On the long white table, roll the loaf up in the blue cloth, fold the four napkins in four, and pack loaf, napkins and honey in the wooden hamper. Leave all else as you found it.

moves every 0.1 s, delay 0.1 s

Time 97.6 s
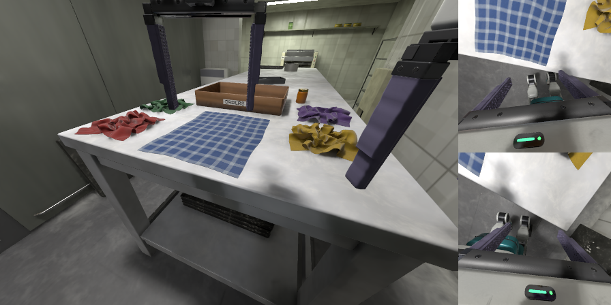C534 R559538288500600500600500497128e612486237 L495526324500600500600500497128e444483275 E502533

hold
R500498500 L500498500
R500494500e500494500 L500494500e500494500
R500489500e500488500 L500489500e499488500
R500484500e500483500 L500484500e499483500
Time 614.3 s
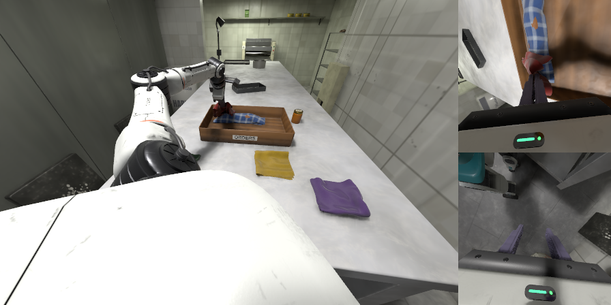C539 R585586187500600500595500532061e568532115 L493586464506580559491560420003e451535359 E572538

L499511486493500500500
L498511485494500501500
L498510485494500501500
L498510486493500501500
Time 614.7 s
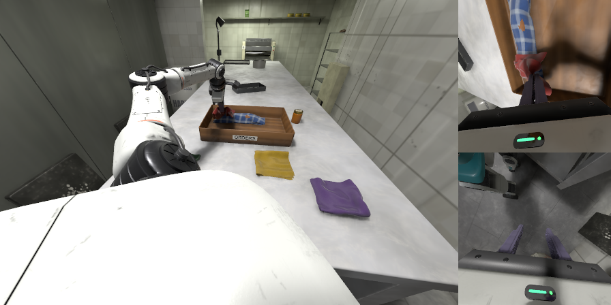C539 R585586187500600500595500532061e568532115 L492590457505586551490552415003e450534358 E572538

L498511485493500501500
L499511485493500501500
L498509484492500501500
L498508484492500501500
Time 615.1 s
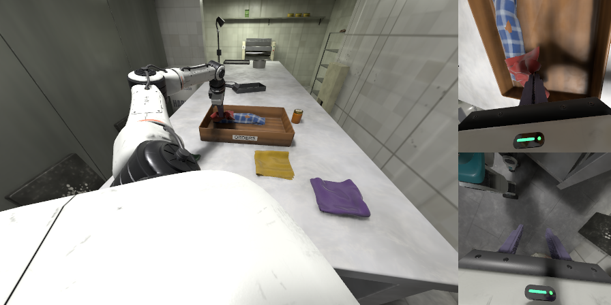C539 R585586187500600500595500532061e568532115 L491595451504591542490542410003e450534358 E572538

L499509484492500500500
L498509484491500501500
L498508484491500501500
L498508483492500501500
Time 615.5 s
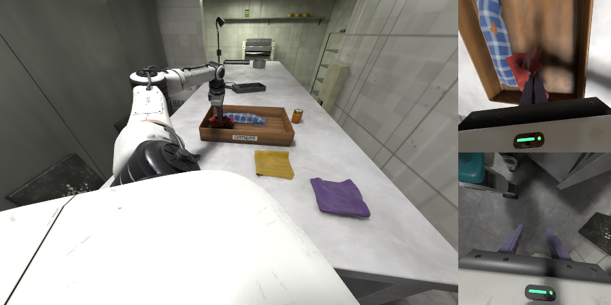C539 R585586187500600500595500532061e568532115 L490599444503595530489530405003e450535359 E572538

L497508483492500501500
L497507483491500501500
L498506483491500501500
L498506483491500502500
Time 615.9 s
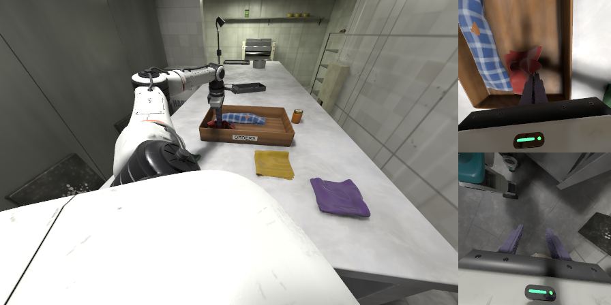C539 R585586187500600500595500532061e568532115 L490602436502598518489518402003e451535359 E572538

L498506483491500501500
L498505484492500501500
L498503490495500501500
hold
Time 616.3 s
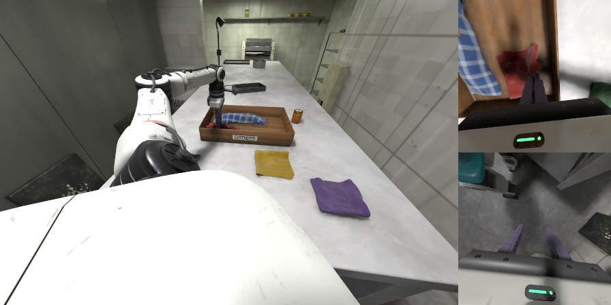C539 R585586187500600500595500532061e568532115 L489604430501600506489506401003e452537360 E572538

hold
hold
L500504500499500500500
L500508501498500500500
L501509501497500500500
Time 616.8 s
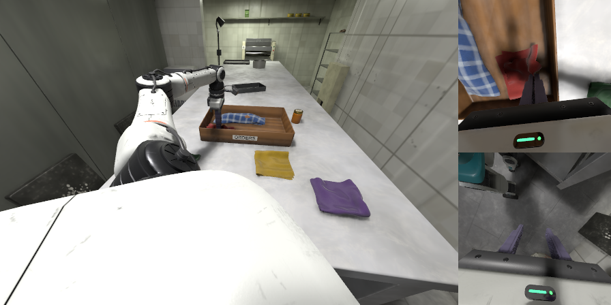C539 R585586187500600500595500532061e568532115 L489605429501600504489505401003e453537360 E572538

L501509501497500501500
L500508501
L500508501
L500509500
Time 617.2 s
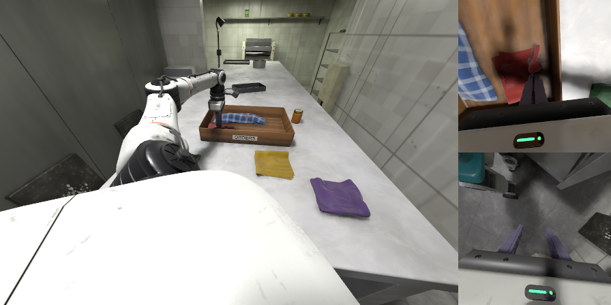C539 R585586187500600500595500532061e568532115 L489609430500600501489501401003e457541361 E572538

L500509500
L500505500499500500500
L500503500
L500502501500500500500
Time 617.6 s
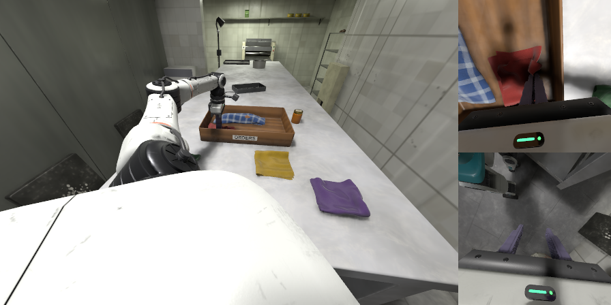C539 R585586187500600500595500532061e568532115 L489612430500600500489500401003e457541362 E572538

hold
hold
L499502498500500500510
L499502496500500500517
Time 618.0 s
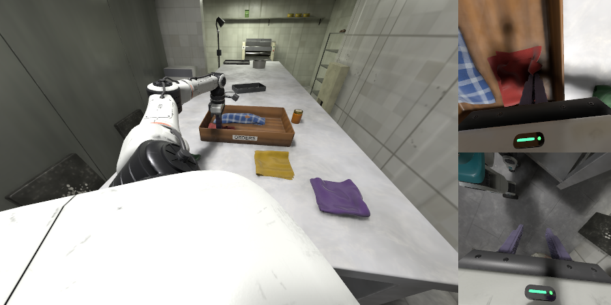C539 R585586187500600500595500532061e568532115 L489612430500600500489500401003e457542362 E572538

L499502496
L499501496500500500523
L499501495
L499500496
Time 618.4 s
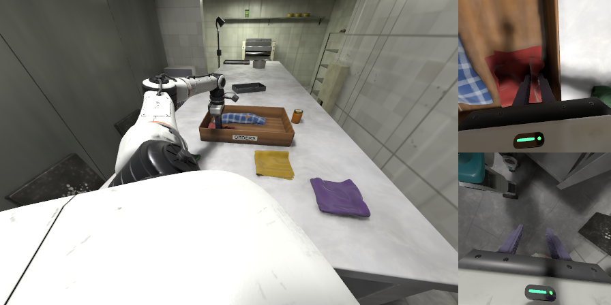C539 R585586187500600500595500532061e568532115 L488612428500600501489501401026e455539361 E572538

L500498498
L500497500
hold
hold
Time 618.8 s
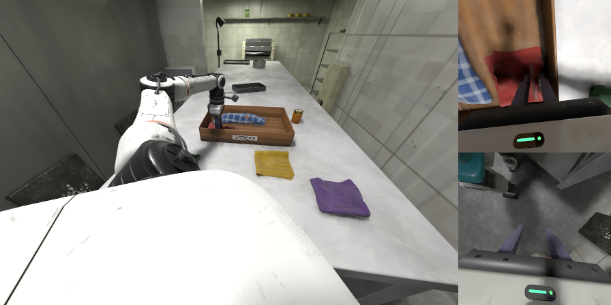C539 R585586187500600500595500532061e568532115 L488612427500600501489501401026e454538360 E572538

hold
L500490500
L500481500
L500478499499500500500
L500479500
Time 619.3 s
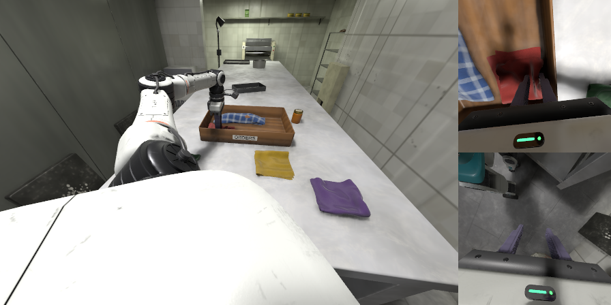C539 R585586187500600500595500532061e568532115 L488607427500600501489501401026e454538360 E572538

L501479500500500500500
L500479500501500500500
L499478500502500500500
L500478500
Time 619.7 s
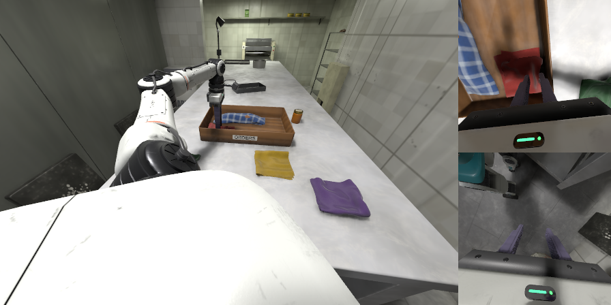C539 R585586187500600500595500532061e568532115 L489598427500600501489501401026e454537360 E572538

L500479500501500500500
L500482500501500500500
L500488500
hold
